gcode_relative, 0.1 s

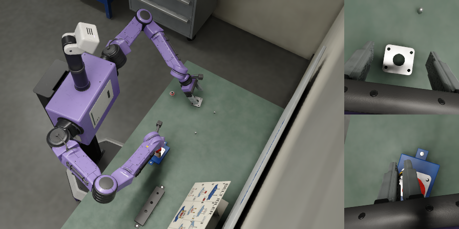R 381 40 81, -13 43 -89, 95 30 0, 11. L 482 391 71, 57 3 -82, 6 -100 0, 85. Base. Camera 706 -690 1775, -16 47 -87, 92 38 4

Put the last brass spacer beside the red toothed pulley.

T1 G91 G1 X0.0 Y0.0 Z0.0 A0.0 B0.0 C0.0 S25.5
